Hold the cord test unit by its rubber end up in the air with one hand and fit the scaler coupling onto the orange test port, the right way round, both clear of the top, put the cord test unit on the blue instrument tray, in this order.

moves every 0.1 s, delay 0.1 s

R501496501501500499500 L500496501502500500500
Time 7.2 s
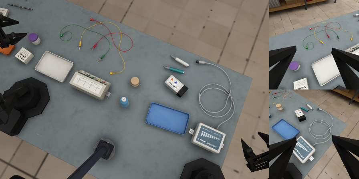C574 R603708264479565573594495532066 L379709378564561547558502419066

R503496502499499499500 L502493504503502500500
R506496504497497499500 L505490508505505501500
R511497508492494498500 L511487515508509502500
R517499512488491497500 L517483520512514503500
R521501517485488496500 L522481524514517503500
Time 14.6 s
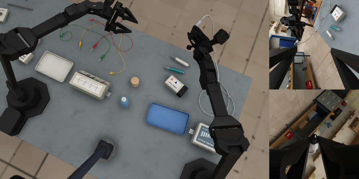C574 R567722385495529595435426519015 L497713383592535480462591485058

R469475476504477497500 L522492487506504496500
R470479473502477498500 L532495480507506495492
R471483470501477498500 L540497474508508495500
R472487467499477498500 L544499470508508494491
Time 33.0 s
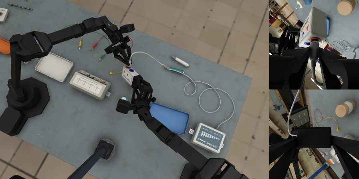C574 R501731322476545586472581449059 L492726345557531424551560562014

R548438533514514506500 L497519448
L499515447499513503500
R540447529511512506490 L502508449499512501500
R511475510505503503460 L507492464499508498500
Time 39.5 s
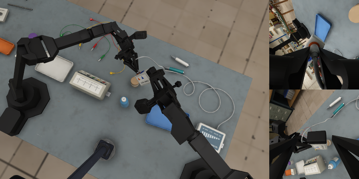C574 R522705319494572569549562439066 L501727337551544426523576561014

R505484511493489485500 L519473494500492505500
R505485510493490486500 L517472494500492504500
R504487508495491489500 L514474494500494503500
R503488506497494493500 L511476495500495501500
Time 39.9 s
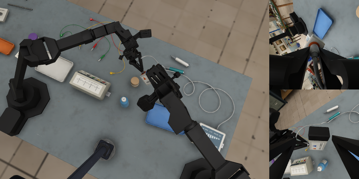C574 R523703322499579562566547441066 L506723336553548430510578562014

R503488505499496497500
hold
R502489503
hold
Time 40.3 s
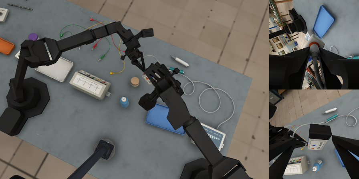C574 R524703323501582558572539443066 L508721335554550432505579562014

R501490502
R503491501503502503500
R504493499504504506500
R507499499505507510500
R509504499506508514500
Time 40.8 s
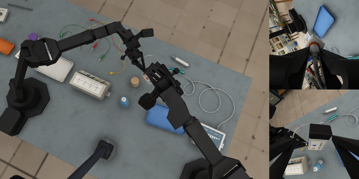C574 R524703323500582558571540443066 L508721335554550432505579562014

R510506502506509514500
R508509505505508512500
R506513508
R503514511502503504500
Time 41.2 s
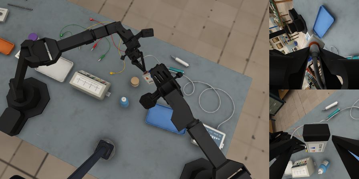C574 R526710324496579561559551437066 L508721335554550432505579562014

R502512512
R502511511
R502506508
hold
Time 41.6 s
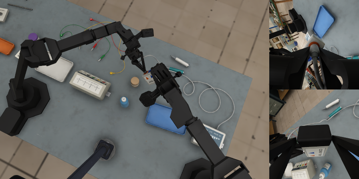C574 R526715327495579561558552437066 L508721335554550432505579562014

hold
hold
R502498503501500501500
R501500505
R501502507501500502500
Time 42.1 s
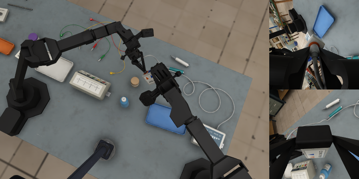C574 R526716328495579561557552437066 L508721335554550432505579562014

R501502507
R502501506
hold
hold
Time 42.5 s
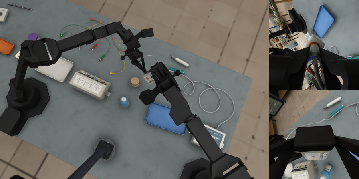C574 R525718329494579561557553437066 L508721335554550432505579562014

R502496502501500500460
R502496502501500500460
R502495502502500500460
R502495502502500501490
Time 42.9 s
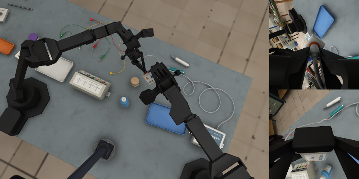C574 R526718329494579561557553437058 L508721335554550432505579562014

R502495501502500501490
R502494501502500501490
R502494501
hold
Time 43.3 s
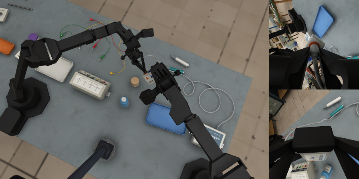C574 R526719330494579561557553437057 L508721335554550432504578562014

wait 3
R497488501503499502500 L505488486500502498500
R492483502505499504500 L507492475501504499500
R486477502507498506500 L506491462501506498500
R479471502508498508500 L505489450500508497500
R474467502510497510500 L505491441499510497500
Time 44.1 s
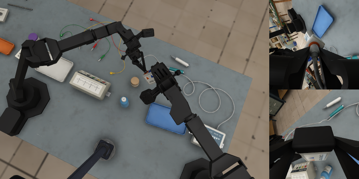C574 R526719330494579561557553437057 L508721335554551433504578562014

R470462502511496512500 L506493433498511497500
R468461502512496512500 L506493430
R467460501512496512500 L506493429498512496500
R467460501 L507492428
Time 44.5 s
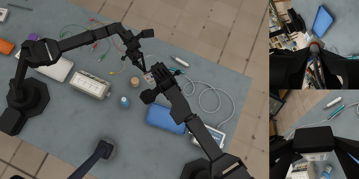C574 R526718330493579561557553437058 L508722335554551433503578562015

R468461501511496512500 L507492431498512497500
R475468500509497509500 L507492445498510498500
R483476500506498506500 L506492462499507499500
R491485499504499503500 L505488478500505498500
R498492499501500501500 L503485491501502498500
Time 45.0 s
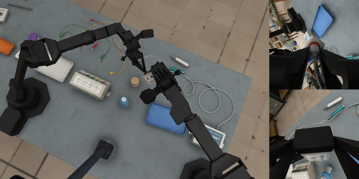C574 R526718330493579561557554438058 L508722335555551433504578562015

R500494498501500500500 L502484495
hold
hold
R494489499503498501500 L504489488498502495500
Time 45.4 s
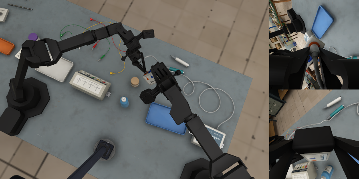C574 R526718330494579561556554437058 L508722335553552433503578562015

R489485499504498503500 L505493481496503494500
R484481499505497505500 L505490471496505493500
R478477499507496507500 L505485462497506493500
R473473499508496509500 L505485454498507494500
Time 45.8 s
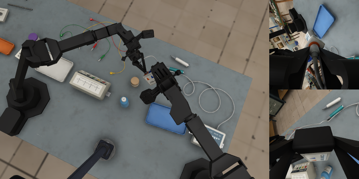C574 R526719330494579561557553437058 L509722335555549432505579561015

R468469500509496510500 L506486446498508495500
R466467500510495511500 L506487443498508493500
R464466500510495512500 L506489440498509492500
R464465499 L508493440498512493500
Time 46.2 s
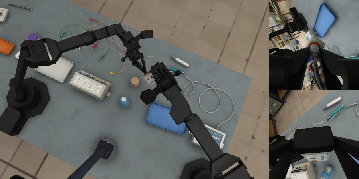C574 R526719330494579561557553437058 L509723335557546432507580560015

L509496441498515496500
L509497439497515500500
L509495437497513504500
L507490436498508505500
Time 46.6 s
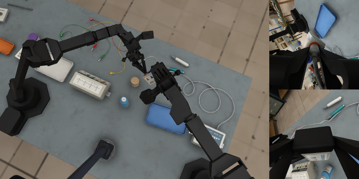C574 R526719330493579561557554437059 L509723334555545430510580559015

L505486436499505504500
L505485438500504499500
L505485440500505494500
L506489442499508491500
